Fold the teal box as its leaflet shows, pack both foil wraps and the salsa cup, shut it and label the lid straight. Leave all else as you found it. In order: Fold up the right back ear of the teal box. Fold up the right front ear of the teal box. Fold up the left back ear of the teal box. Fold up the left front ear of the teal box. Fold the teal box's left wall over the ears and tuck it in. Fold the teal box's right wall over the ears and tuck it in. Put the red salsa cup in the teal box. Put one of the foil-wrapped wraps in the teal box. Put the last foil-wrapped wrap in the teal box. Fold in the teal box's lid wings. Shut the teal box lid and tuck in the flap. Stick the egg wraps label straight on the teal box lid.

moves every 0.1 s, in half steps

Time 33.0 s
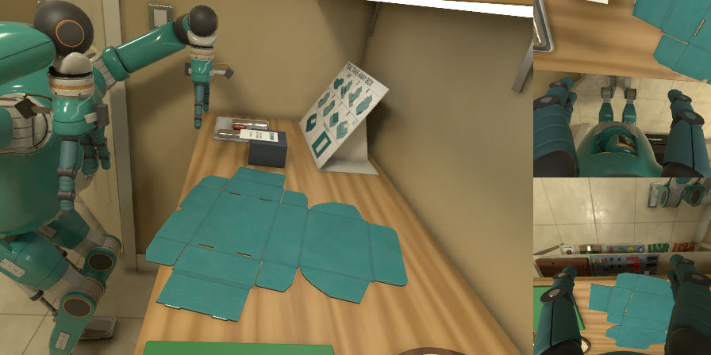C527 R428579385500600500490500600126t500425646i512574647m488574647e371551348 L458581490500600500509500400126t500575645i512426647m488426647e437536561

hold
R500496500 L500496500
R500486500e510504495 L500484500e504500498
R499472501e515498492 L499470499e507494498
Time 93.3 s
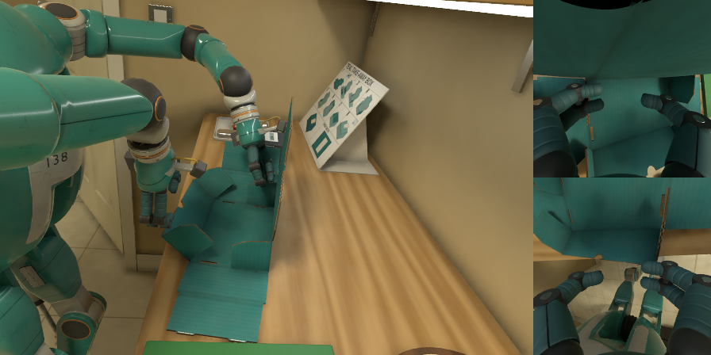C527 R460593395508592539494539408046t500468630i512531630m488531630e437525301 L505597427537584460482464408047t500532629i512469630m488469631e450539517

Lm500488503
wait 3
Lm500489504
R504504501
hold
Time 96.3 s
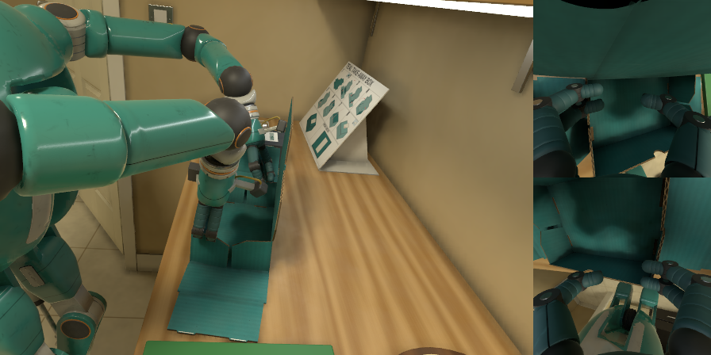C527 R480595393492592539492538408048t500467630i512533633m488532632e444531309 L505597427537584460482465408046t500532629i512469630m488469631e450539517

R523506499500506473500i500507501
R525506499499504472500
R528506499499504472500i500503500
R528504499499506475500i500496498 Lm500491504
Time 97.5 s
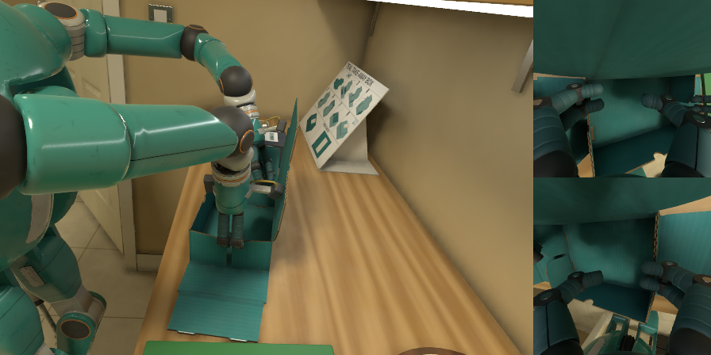C527 R492598392509592538495538408046t500467630i512531630m488530630e445531311 L505597427537584460482464408046t500532629i512469630m488469631e450539517

Ri500500501m500503501
hold
Rm500504502 L499524501m500491503
R500514503i500501502 L494504503496498504500
L485478508500498506500
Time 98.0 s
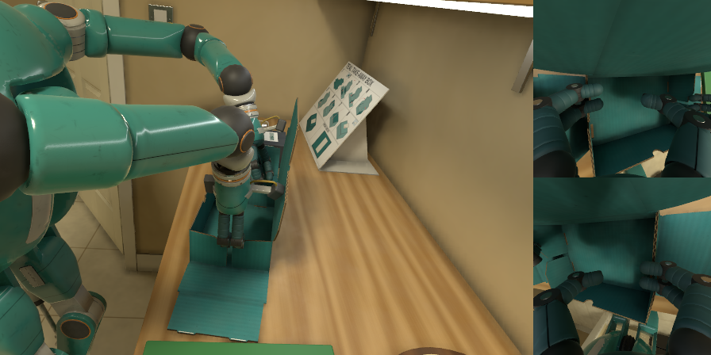C527 R492599392509592537495538408045t500467630i512528629m488530630e445531311 L504596427535585461483465408048t500532629i512469630m488466633e450539517

Rm500504502 L468450520510496509500
Ri500505503m500504502 L456430533520494513500t500502503i500497503m500498502
L464440554525494512500t500502502m500503500
Ri500506503 L480456574523496508500t500503503i500496504m500503501
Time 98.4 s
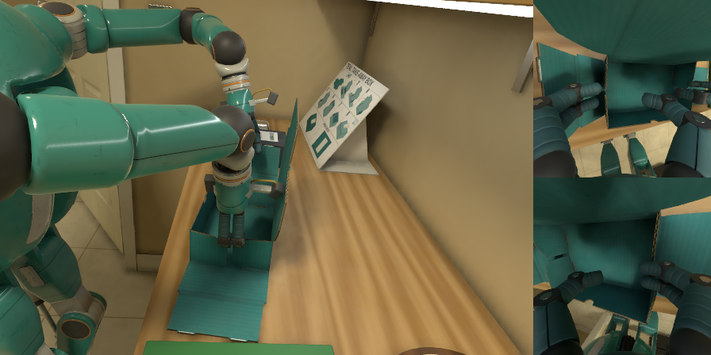C527 R492598393509592537495538408045t500467630i512528630m488532631e445531311 L496583437530592475489478403053t500534631i512466633m488462635e448528519

Ri500506503 L495476585516498504500t500505507i500495507m500499505e466466540
Ri500507504 L505490589509498502500t500506508i500495507
L509500587i500497505m500498504
Ri500508503m500501500 L509506587
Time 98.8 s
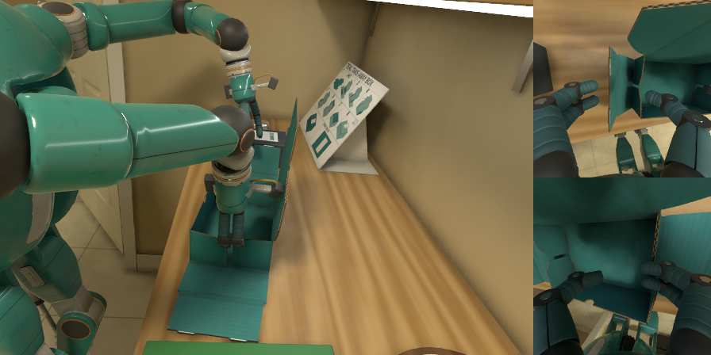C527 R492598393509592537495538408046t500467630i512529630m488532632e445530311 L496580457530594481490483402063t500540639i512461640m488460640e439523529

Ri500508503 L508508586
L508512583
Ri500508503m500501500 L507534566499500501500
Rm500501500 L506556546496500502500
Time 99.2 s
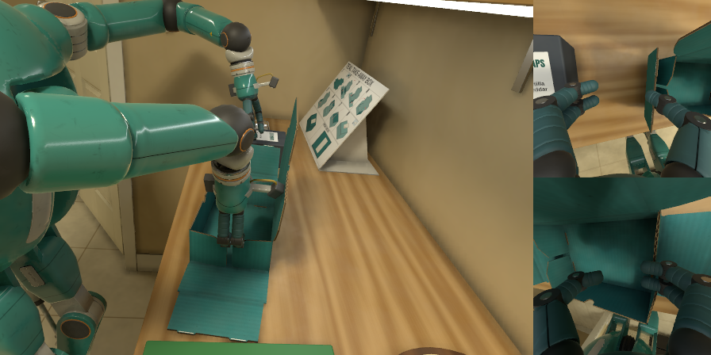C527 R492598393509592537495538408047t500467630i512530630m488532631e445530311 L497583471529593480490482402063t500540639i512461640m488461640e429524538

Ri500508503m500500501 L505576521492502500500
Rm500500501 L503580503490502499500e496528507
L501552496
L501518496497500500500
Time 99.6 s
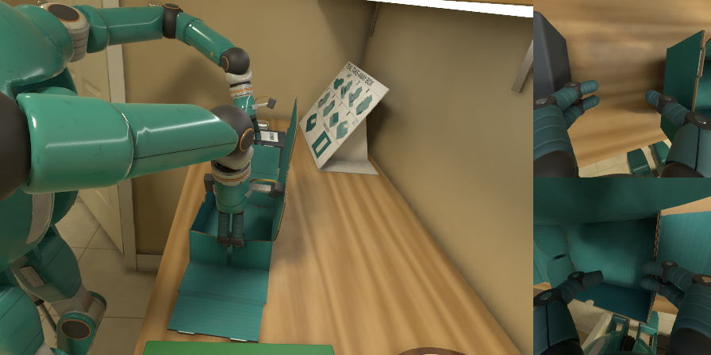C527 R492598393509592537495538408046t500467630i512531630m488530631e445530311 L497598474529592474489477403062t500540639i512461640m488461640e428529540

hold
hold
Ri500507504 L501504493486502503500t500501502i500498502m500498503
L501504487472506504500
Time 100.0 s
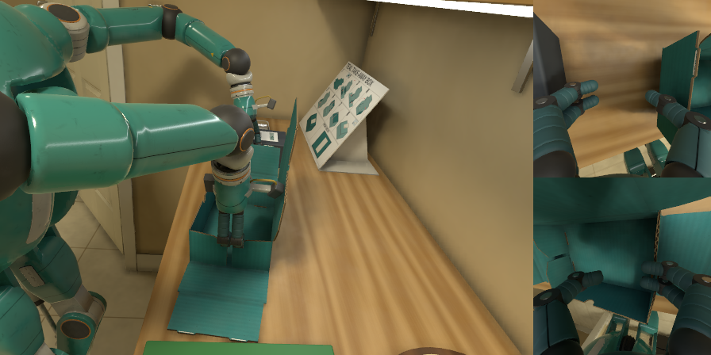C527 R492598393509592537495538408046t500467630i512531630m488530631e445530311 L497598473528591470489472405063t500541640i512461641m488460640e427530541

L501504484466506501500t500501502
L501502482466506501500t500500499i500501500m500501500
Rm500502500 L502498474466506501500
L503494465468504503500t500499498i500501500m500501500
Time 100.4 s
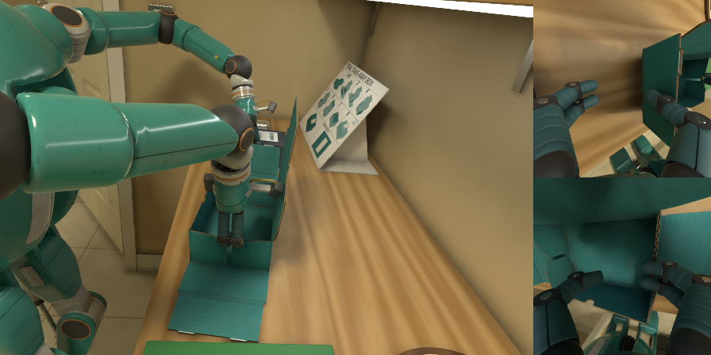C527 R492598393509592537495538408046t500467630i512531631m488530630e445530311 L497597467525579444485446417064t500541640i512460642m488460642e424534543

L499488445473504502500t500496499i500503500m500503500
L499484428479504499500t500499500i500501500m500501500
Rm500502501 L498488419487502499500t500496501i500503500m500503500
L500498418496498499500t500493500i500506499m500506499
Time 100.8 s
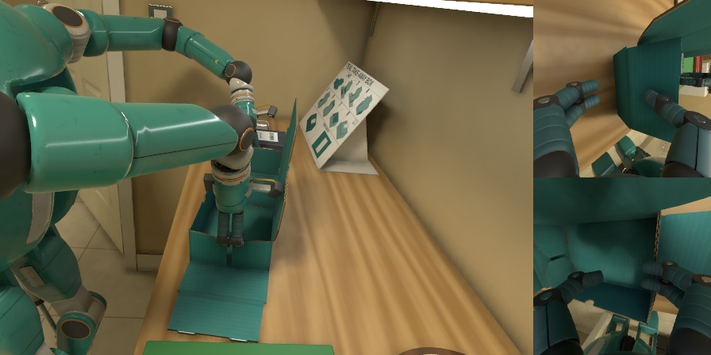C527 R492598393509592537495538407046t500467630i512531631m488531630e445530311 L496594451524571434484436425059t500538640i512462642m488461642e427538541

L505508418505496494500t500490499i500508499m500508499e547494464
L507520422515494489500t500495499i500505499m500505499
L509528437522492485500t500495498i500505498m500505498
L512532454523490483500t500500499i500502499m500502499
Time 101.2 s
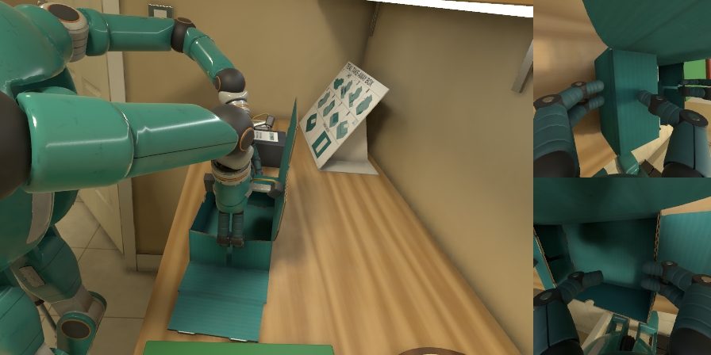C527 R492598393509592537495538407046t500467630i512531631m488531630e445530311 L498598437534576444482447417043t500529638i512469640m488469640e438537532

L513530474521490484500t500498499i500502499m500503499
L514526485518490487500t500501500i500500499m500500499
Rm500502502 L514522491515492489500t500505501i500497500m500498500
L512520492515494489500t500506502i500495501m500496501
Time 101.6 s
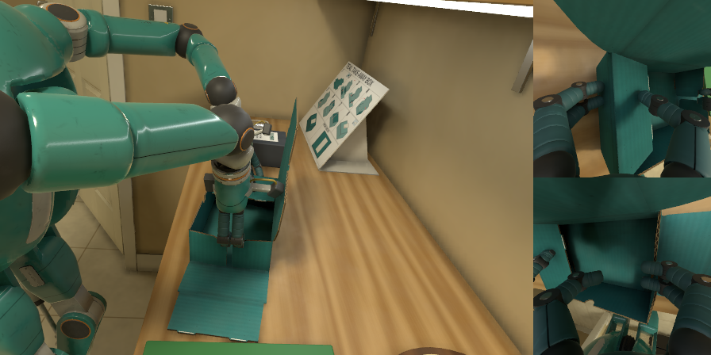C527 R492598393509592537495538407046t500467630i512531631m488531631e445530311 L500602434544578456483459410047t500531638i512468639m488467640e443540526

L510520498514494491500t500505501m500497501
L510518504512494492500i500497500
Rm500501501 L510518507511494491500
Ri500508503 L509516505511494491500i500500499m500500499
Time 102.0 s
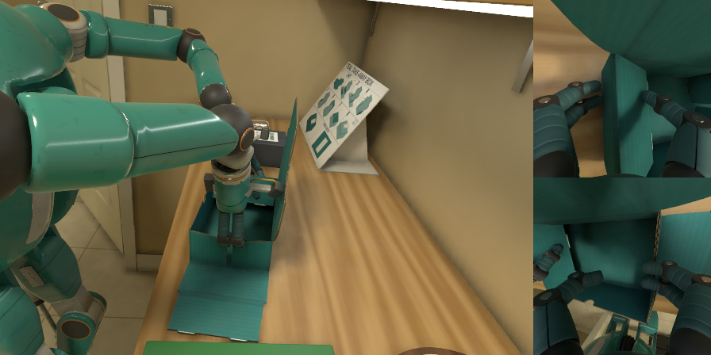C527 R492598393509592537495538407046t500467630i512531631m488531631e445530311 L502606434551578465484468407054t500535638i512465640m488465640e445542523

Lt500499499
L504504501i500501499
Lm500500499
Rm500501500
hold
Lt500498499i500500499m500501499
hold
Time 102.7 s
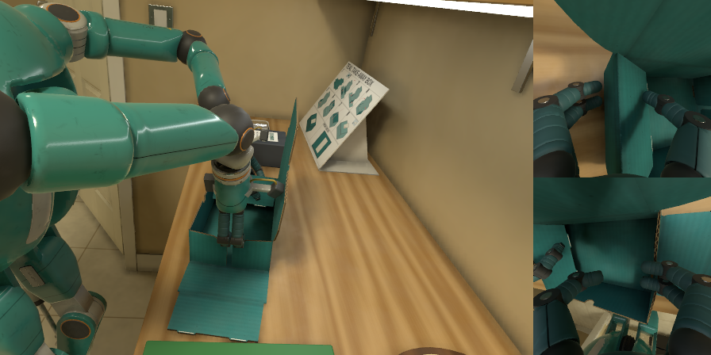C527 R492598393509592537495538407046t500467630i512531631m488531631e445530311 L502606434553578467484470406053t500536637i512466638m488466639e446543522

hold
Lt500498499i500500499m500500499
Rm500502500 L503502500501500499500
Lm500500499
Lt500497498i500501499
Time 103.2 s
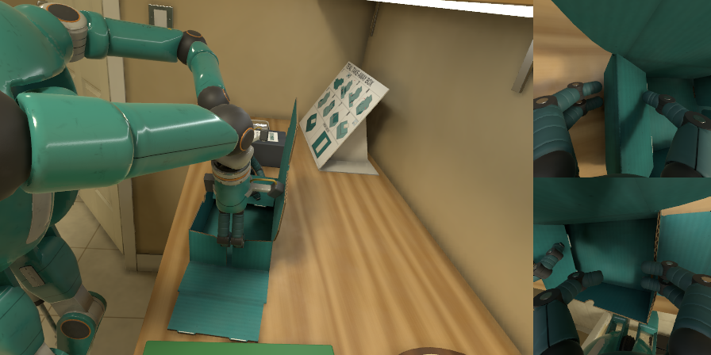C527 R492598393509592537495538407047t500467630i512531631m488531630e445530311 L502606434553578467484471406053t500536637i512466637m488466637e446543522

hold
L501502501m500501499
Rm500501501 Li500500499
Li500500499
Lt500498499m500500499
Lm500500499
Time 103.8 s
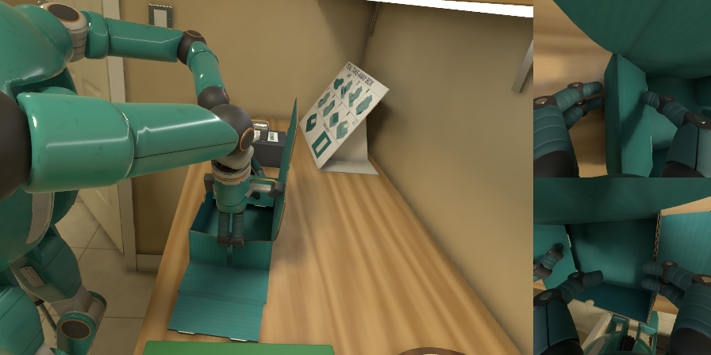C527 R492598393509592537495538407047t500467630i512531631m488531630e445530311 L502606434553578467484471406051t500535635i512467636m488467636e446543522

Rm500501501 Lt500497498i500501499
hold
Rm500500501 Lm500500499
Li500500499m500501499
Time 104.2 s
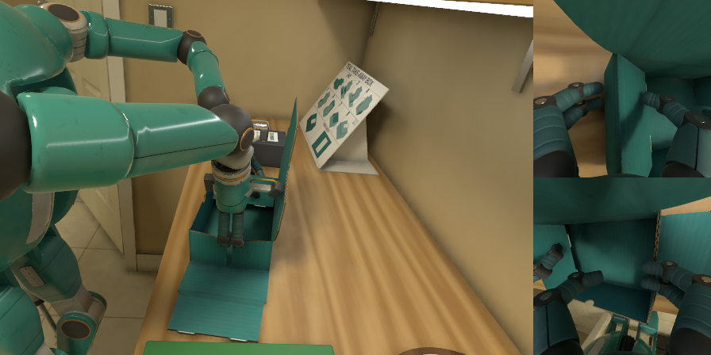C527 R492598393509592537495538407046t500467630i512531631m488531631e445530311 L502606434553578467484471406049t500534634i512468635m488468635e446543522

Li500500499
Rm500501501 Lt500498499
Lt500497498m500500499
Li500501499m500501499
Rm500502501
Li500501499m500501499
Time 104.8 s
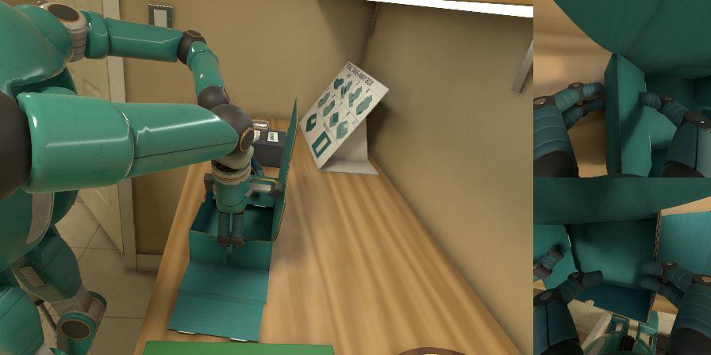C527 R492598393509592537495538407046t500467630i512531631m488530631e445530311 L502606434553578467484471406047t500533632i512469633m488469634e446543522

Li500500499
Lt500498499i500500499
Li500500499m500500499
Lt500497499
Lt500497499m500500499
Li500501499
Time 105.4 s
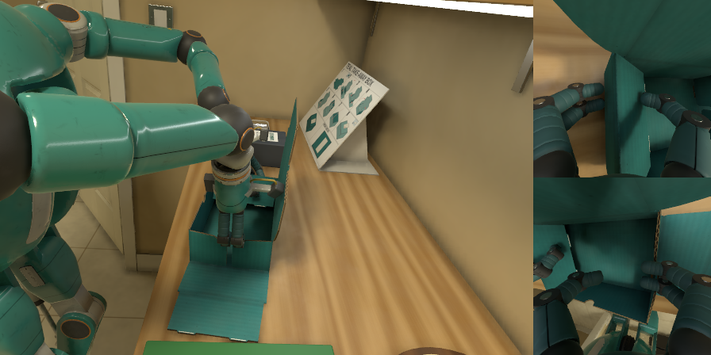C527 R492598393509592537495538407046t500467630i512531631m488530631e445530311 L502606434553578467484471406046t500532631i512470632m488470632e446543522

Rm500503501 Lt500498498
Lm500500499
Lt500497497i500501498m500501498
L503504500501496501500
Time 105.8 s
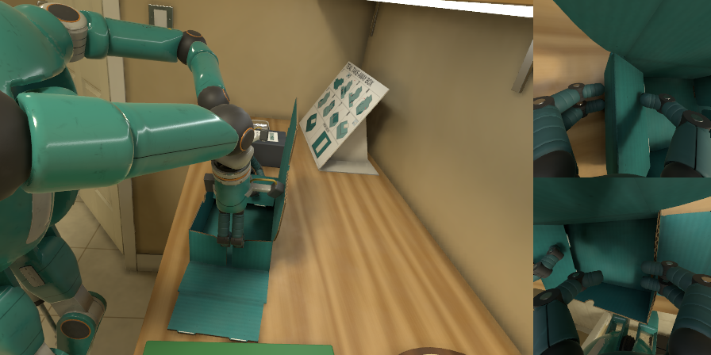C527 R492598393509592537495538407047t500467630i512531631m488531631e445530311 L502606435553578467485471406043t500531630i512471631m488470631e446543522

L501504501501492501500t500495498i500504498m500504498
Rm500502500 L501502501500492500500
L503504500501492499500i500503500e504498493
L503504500503492500500t500497500m500502500
